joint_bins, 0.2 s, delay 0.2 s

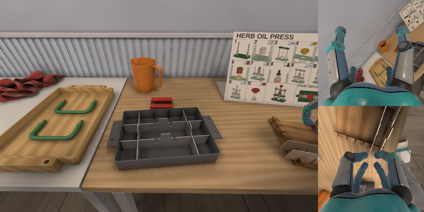R joints 48 106 -95 132 60 -46 -68, 229 -487 121, 6 -9 -99, -48 87 -10, 24, tips 0 -19 123, 19 0 123, 0 19 123, -19 0 123. L joints 64 63 -15 135 -108 68 -39, 418 135 588, 69 -67 -29, -65 -74 16, 126, tips 0 73 123, 73 0 123, 0 -73 123, -73 0 123. Torso joints 555. Base. Head -20 38. Camera 157 -30 362, 74 -27 -62, -34 -94 0

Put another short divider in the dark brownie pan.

123 131 124 115 145 136 127 48 128 128 128 128 128 128 128 128 128 128 128 128 128 128 128 128 128 128 128 255 128 128 128 128 128 128 128 128 128 128 128 128 128 128 128 128 128 128
